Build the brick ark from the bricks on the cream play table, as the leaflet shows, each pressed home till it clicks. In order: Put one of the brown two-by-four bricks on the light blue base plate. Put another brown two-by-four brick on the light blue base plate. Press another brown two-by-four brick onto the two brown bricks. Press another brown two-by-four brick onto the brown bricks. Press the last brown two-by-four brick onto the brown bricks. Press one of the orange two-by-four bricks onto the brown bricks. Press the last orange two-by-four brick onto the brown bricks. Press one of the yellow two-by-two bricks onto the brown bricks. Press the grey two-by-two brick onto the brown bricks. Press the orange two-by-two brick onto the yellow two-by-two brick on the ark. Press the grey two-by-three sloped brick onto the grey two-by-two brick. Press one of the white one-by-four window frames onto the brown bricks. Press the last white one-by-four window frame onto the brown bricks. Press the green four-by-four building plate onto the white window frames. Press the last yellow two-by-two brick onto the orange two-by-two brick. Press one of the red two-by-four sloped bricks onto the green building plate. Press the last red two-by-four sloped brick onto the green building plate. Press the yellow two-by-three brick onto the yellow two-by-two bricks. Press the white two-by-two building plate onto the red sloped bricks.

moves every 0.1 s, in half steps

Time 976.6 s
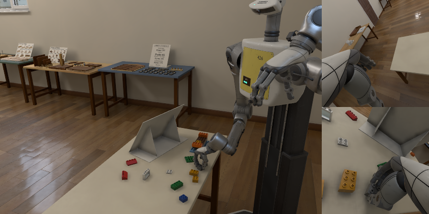C521 R554727595500600500437500578025t515530634i525571635m506571635r489543565e624657641 L578566433500600500595500532104t509510633i525388635m506387635r489387631e667571418

R500452513t503530489i498483495r500501497
R499432530500498500500t503530489m500485494r500501497e513490532
R499422549500494500500t502529489i498484495r500501498e524484540
R502428569500492500500t502528490m500486494
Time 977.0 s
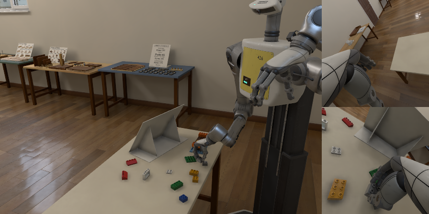C521 R553714601500600500435500576026t515529634i526571635m507571635r489545561e628655647 L578566433500600500595500532104t509510633i525388635m506387635r489387631e667571418

R503440585500490500500t502527491m499486495r500502499
R506458595500486500500t502527491i498485496m499487495
R510470600500486500500t502526491e521448601
R513482603500484500500t502526491e520438605
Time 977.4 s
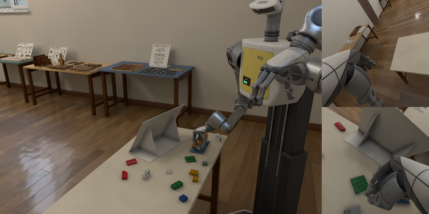C521 R554704620500600499429500570026t515529634i525571636m507571635r489547560e634646665 L578566433500600500595500532104t509510633i525388635m506387635r489387631e667571418

R516492604502484499500t501525491i498486495e522426604
R520498603503482501500t501525492e521416601
R521502602501482502500t501524493i499487496m500488496e520408597
R524504604500482500500t501527491i499486496m500487495e517404589
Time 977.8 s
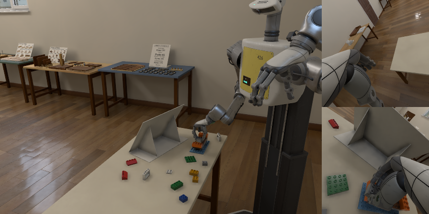C521 R558703642500600500420500560026t515529634i525571635m507571635r489547560e638628687 L578566433500600500595500532104t509510633i525388635m506387635r489387631e667571418

R526502603500480500500t501528491e509396585
R525500601500478500500t501527491e496388583
R527500599500480500500t501527491e494392570
R526504590500482500500t501527491e501410548
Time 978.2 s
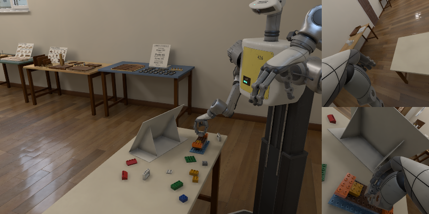C521 R563703663500600500412500547026t515529634i526570635m508571635r489547560e637606704 L578566434500600500595500532104t509510633i525388635m506387635r489387631e667571418

R523510577498484501500t501527491e508434529
R516520549500488500500t501527491e508472510
R508524525501494502500t501527491e506500498
R503516509t501527491e503508495
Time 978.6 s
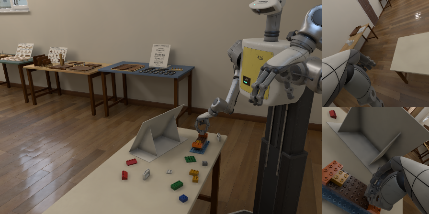C521 R567707675500600500408500539026t515529634i526570635m508571635r489547560e638598707 L578566434500600500595500532104t509510633i525388635m506387635r489387631e667571418

R501506504500500500500t501527491e501504497
Rt502527491
Rt502527491
Rt502527491
R500502500500502500500t502527491
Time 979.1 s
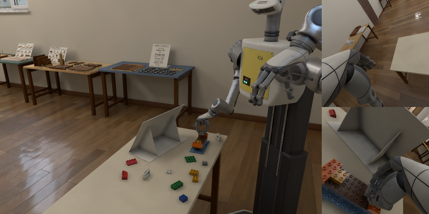C521 R567708675500600500408500539026t515529634i526570635m508571635r489547560e639599707 L578566434500600500595500532104t509510633i525388635m506387635r489387631e667571418

R499508498501504502500t502527491
R499522498t502527491
R500532500t502527491
R501526502t502527491
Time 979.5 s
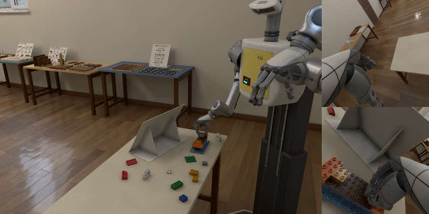C521 R566712675499600500409499541026t515529634i526570635m508571635r489547560e640603705 L578566433500600500595500532104t509510633i525388635m506387635r489387631e667571418

R501516504t502527491
R501508504t502527491
Rt502527491
R501502502t502527491
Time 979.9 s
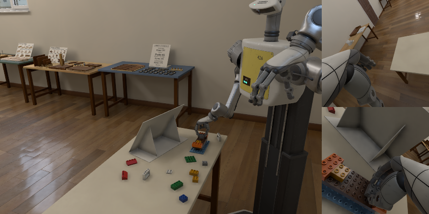C521 R567715675499600500409499541026t515529634i526570635m508571635r489547560e640604704 L578566434500600500595500532104t509510633i525388635m506387635r489387631e667571418

R501504502t502527491
Rt502527491
Rt502527491
Rt502527491
Rt502527491
Rt502527491
R501506502t502527491
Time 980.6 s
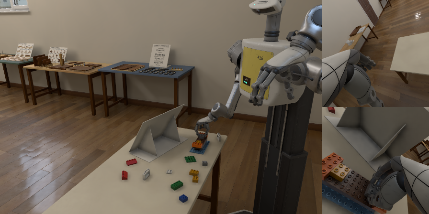C521 R567715675499600500409499541026t515529634i526570635m508571635r489547560e640605703 L578566433500600500595500532104t509510633i525388635m506387635r489387631e667571418

R501510502t502527491
R501514502t502527491
R501518502t502527491
R501516502t502528491
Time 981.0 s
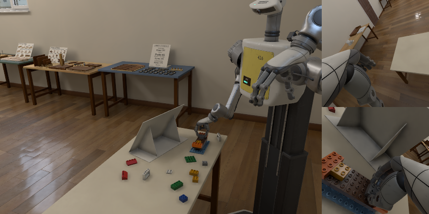C521 R567716675499600501409499541026t515528634i526570635m508571635r489547560e640606703 L578566433500600500595500532104t509510633i525388635m506387635r489387631e667571418

R501512502t502528491e494504500
R501506502t503529490i497486495m499486494
R501500502t503529490
R501500502t503529490
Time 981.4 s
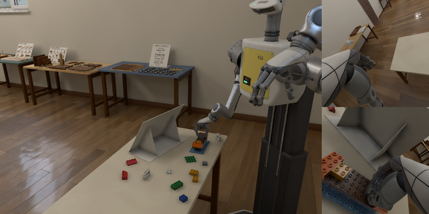C521 R567716675499600500409499540026t515529634i525570635m508571635r489547560e640605703 L578566433500600500595500532104t509510633i525388635m506387635r489387631e667571418

Rt503530489i498485495
Rt503531489
Rt503531489
Rt502523493i499488497m499489496
Rt501508498i499496499m500496499
Rt500499500i499500500m500501500
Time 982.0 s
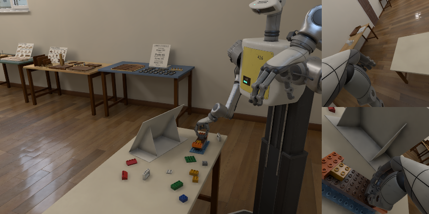C521 R567716675499600500409499541026t515528634i526571635m508571635r489547560e640605703 L578566433500600500595500532104t509510633i525388635m506387635r489387631e667571418

Ri499501500
Ri500501500
Rt500500499m500501500
Rt500498500i500503500m500503500
Rt499494500i500507500m500507500r500499503
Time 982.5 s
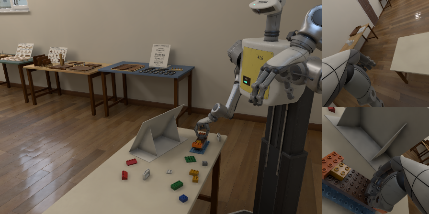C521 R567716675499600500409499541033t514525634i525574636m508574635r489547560e640605703 L578566434500600500595500532104t509510633i525388635m506387635r489387631e667571418

Rt499491500i500510500m500510500r500499505
Rt498491500i500511500m499511500r500499506
Rr500499506
Rr500499505
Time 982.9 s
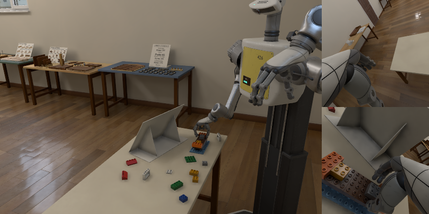C521 R567716675499600500409499541055t513515634i525586636m507586635r489545568e640605703 L578566434500600500595500532104t509510633i525388635m506387635r489387631e667571418

Rr500498504
hold
hold
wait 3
R500496500
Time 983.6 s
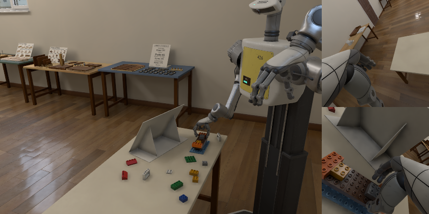C521 R567716675499600500409499541056t513515634i525586636m507587635r489543571e640605703 L578566434500600500595500532104t509510633i525388635m506387635r489387631e667571418

R499474504498496501500
R495452510498490501500
R489448525500480500500
R485454537500470500500e473428539
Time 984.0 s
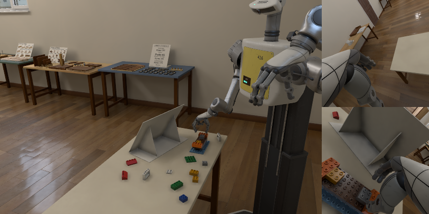C521 R565707679499600500405499531056t513515634i525586636m507587635r489543571e638597708 L578566433500600500595500532104t509510633i525388635m506387635r489387631e667571418

R487470544500464500500e478436530
R492484545500462500500
R499492547498462501500
R505494547498462501500
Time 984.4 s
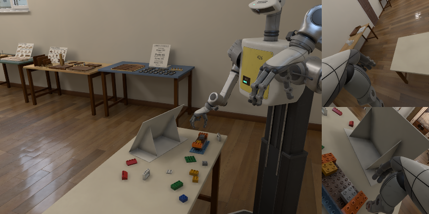C521 R563703688499600500400499503056t513515634i525586636m507587635r489543571e638587711 L578566434500600500595500532104t509510633i525388635m506387635r489387631e667571418

R516498549500462500500
R526502553501464497500
R535504556499464498500
R532502553498462501500
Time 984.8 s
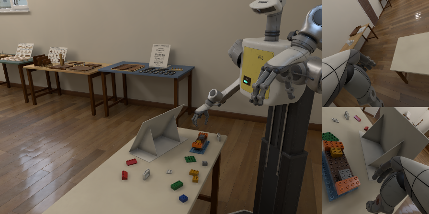C521 R569703699500600500403500475056t513515634i525587636m507587635r489543571e657601696 L579566433500600500595500532104t509510633i525388635m506387635r489387631e668571418

R533504550498462501500
R535508549500464500500
R542510551500464500500
R546512550500464500500
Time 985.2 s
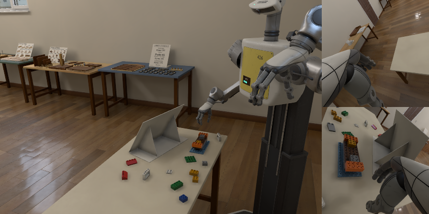C521 R577705710499600499414499449056t513515634i525587636m507587635r489543571e658606692 L578566434500600500595500532104t509510633i525388635m506387635r489387631e667571418

R548514549502464499500
R550516549501462497500
R554520547501462497500
R554524547501464497500
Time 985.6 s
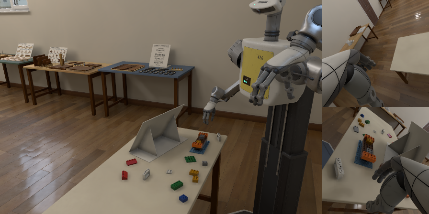C521 R589709720499600500431499428056t513515634i525587636m507587635r489543571e653608695 L578566434500600500595500532104t509510633i525388635m506387635r489387631e667571418

R554526541501466497500
R547524535501470497500
R536520526501478497500
R525514519501484497500
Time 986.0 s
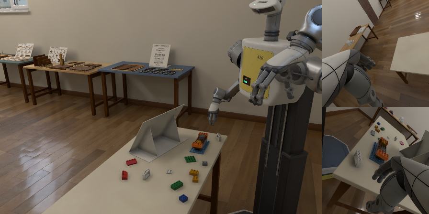C521 R598713727499600499447499415056t513515634i525587636m507587635r489543571e646611697 L578566434500600500595500532104t509510633i525388635m506387635r489387631e667571418

R512508511
R505502503
hold
hold
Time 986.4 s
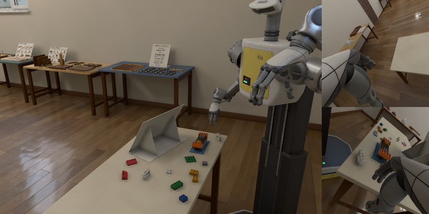C521 R599714728499600500448500414056t513515634i525587636m507587635r489543571e644611698 L578566434500600500595500532104t509510633i525388635m506387635r489387631e667571418

B501499500
B507494501
B517484503
B527473505
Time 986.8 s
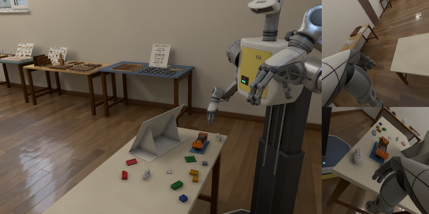C521 R593713730499600500449500414056t513515634i525587636m507587635r489543571e639611700 L575566435499600500595501532104t509510633i525388635m506387635r489387631e664571420

B534466506
B537464507
B534467507
B526474505
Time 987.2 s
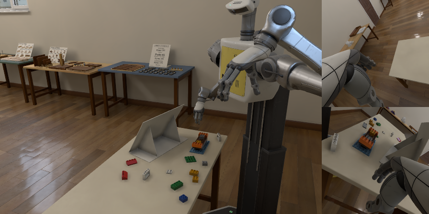C521 R569715739500600500450500413056t513515634i525587636m507587635r489543571e618611709 L555566445500600500594500534104t509510633i525388635m506387635r489387631e648571429

B515485503
hold
hold
hold
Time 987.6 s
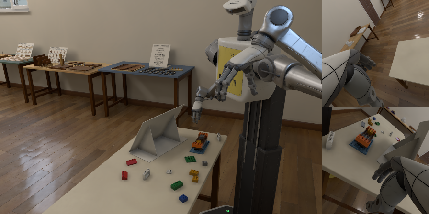C521 R568714739500600500451500413056t513515634i525587636m507587635r489543571e613611711 L556566444499600500594500534104t509510633i525388635m506387635r489387631e645572432

hold
hold
hold
hold
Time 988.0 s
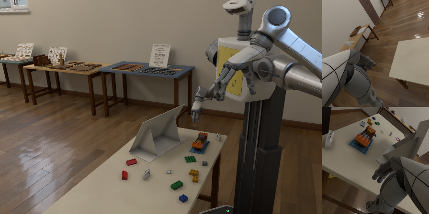C521 R566714740500600500451500413056t513515634i525587636m507587635r489543571e613611711 L554566445500600500594500534104t509510633i525388635m506387635r489387631e644571432

hold
hold
hold
Re498490507
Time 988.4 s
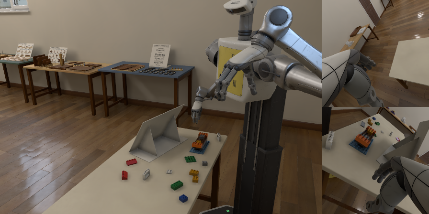C521 R567714739500600500451500413056t513515634i525587636m507587635r489543571e613611711 L555566445500600500594500534104t509510633i525388635m506387635r489387631e644571432

R498500501e492474520
Re484462528
Re481458532
Re478458530
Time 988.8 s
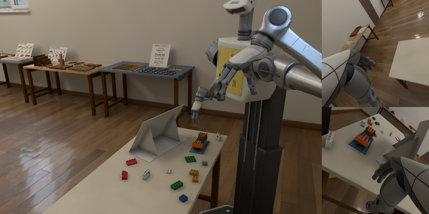C521 R567714739500600500451500413056t513515634i525587636m507587635r489543571e610604716 L555566445500600500594500534104t509510633i525388635m506387635r489387631e644571432

Re474460530
Re469462527
Re466464526
Re462466525
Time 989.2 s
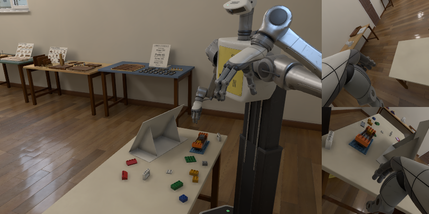C521 R567714739500600500451500413056t513515634i525587636m507587635r489543571e604596722 L555566445500600500594500534104t509510633i525388635m506387635r489387631e644571432

Re459468522
Re467474515
hold
hold
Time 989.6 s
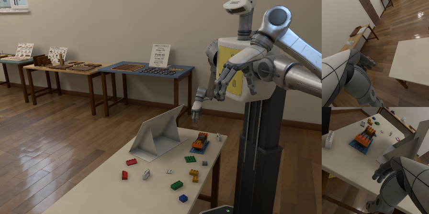C521 R567714740500600500451500413056t513515634i525587636m507587635r489543571e597591726 L555566445500600500594500534104t509510633i525388635m506387635r489387631e644571432

hold
R488504502500492500500
R472510505500482500500
R456516508500472500500
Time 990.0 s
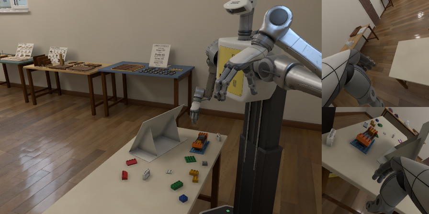C521 R563716740499600500458500409056t513515634i525587636m507587635r489543571e594593726 L555566445500600500594500534104t509510633i525388635m506387635r489387631e644571432

R448518507500466500500
R443518506500464500500
R442516504501464497500
R444514502501462497500
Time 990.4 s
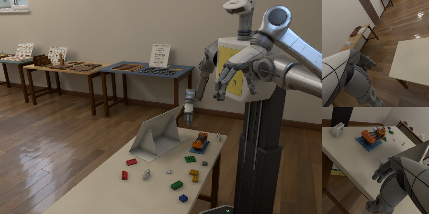C521 R551720741500600500484500401056t513515634i525587636m507587635r489543571e580602724 L555566445500600500594500534104t509510633i525388635m506387635r489387631e644571432

R446512501500462500500
R449510498500464500500
R450508496502464499500
R451504493502464499500
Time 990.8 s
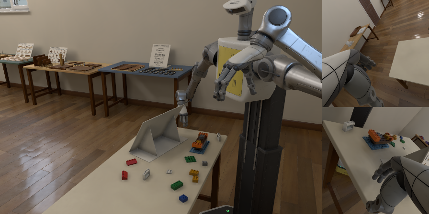C521 R540722741499600500512500401056t513515634i525587636m507587635r489543571e567609720 L555566445500600500594500534104t509510633i525388635m506387635r489387631e644571432

R453502492501464497500
R457498491499464498500
R463496489500464500500
R466492488500462500500
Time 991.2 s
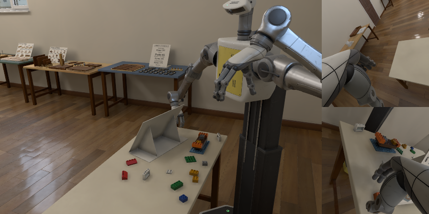C521 R531722739499600500538500407056t513515634i525587636m507587635r489543571e556611718 L554566445500600500594500534104t509510633i525388635m506387635r489387631e644571432

R470488487500462500500
R474486485500464500500
R477484487502464499500
R478484484500464500500
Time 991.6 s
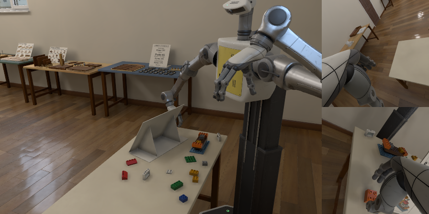C521 R525719736499600500562501422056t513515634i525587636m507587635r489543571e549606718 L554566445500600500594500534104t509510633i525388635m506387635r489387631e644571432

R480484485500464500500
R485490486499468498500
R489498487499472498500
R493510492500480500500
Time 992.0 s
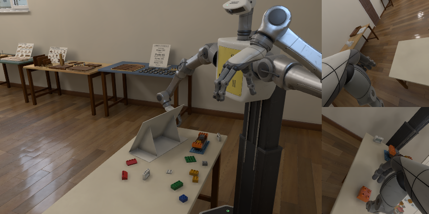C521 R522718733500600500578500438056t513515634i525587636m507587635r489543571e543602718 L554566445500600500594500534104t509510633i525388635m506387635r489387631e644571432

R496516495500488500500
R501512496500494500500
hold
hold
hold
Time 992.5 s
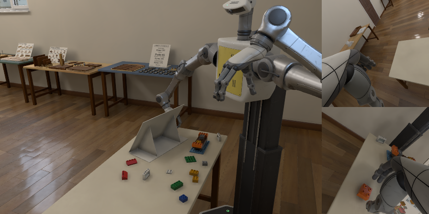C521 R521720733500600500581500441056t513515634i525587636m507587635r489543571e542605717 L555566445500600500594500534104t509510633i525388635m506387635r489387631e644571432

hold
R507504508t501504500i500496500m500497500
R513510513t501507500i500493500m500493500
R511524509t502510500i500490500m500491500
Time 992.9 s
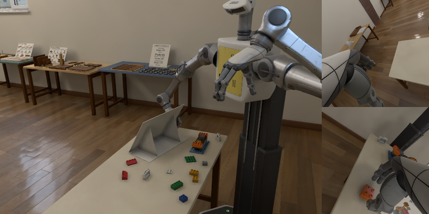C521 R523722735500600500581500441045t514520634i525581636m507582635r489543571e542606716 L554566445500600500594500534104t509510633i525388635m506387635r489387631e644571432

R505534503t502510500i500490500m500490500
R502528499t501509500i500490500m500490500
R500516500t501509500i500494499m500494500
Rt499497500i500499500m500499500
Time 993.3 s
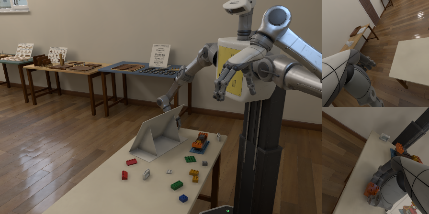C521 R523727735500600500581500441028t515528634i526573636m507573636r489543571e542614711 L554566445500600500594500534104t509510633i525388635m506387635r489387631e644571432

R502502499t500510497i499493498m500495498r500500499
Rt502523492i498487496m500489495r500500497
Rt504534487i498483494m499485493r500500497
Rt503532488m499486494r500500497
